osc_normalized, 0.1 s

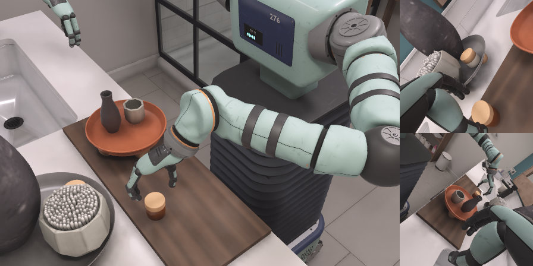R 481 -298 196, 0 0 -100, 7 100 0, 40, tips 13 13 104, 18 66 105, 3 66 105. L 535 157 93, 0 0 -100, -96 29 0, 56, tips 12 -5 105, 17 -73 106, 3 -74 106. Base. Camera 771 604 696, -45 -58 -68, -79 61 0

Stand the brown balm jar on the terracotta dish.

[0.000, 0.000, 0.000, 0.000, 0.000, 0.000, -0.01, 0.000, 0.000, 0.000, 0.000, 0.000, 0.000, 0.000, 0.000, 0.000, 0.006, -0.003, -0.053, 0.000, 0.000, 0.000, -0.40, 0.000, 0.000, 0.000, 0.000, 0.000, 0.000, 0.000, 0.000, 0.000, 0.000, 0.000, 0.000]
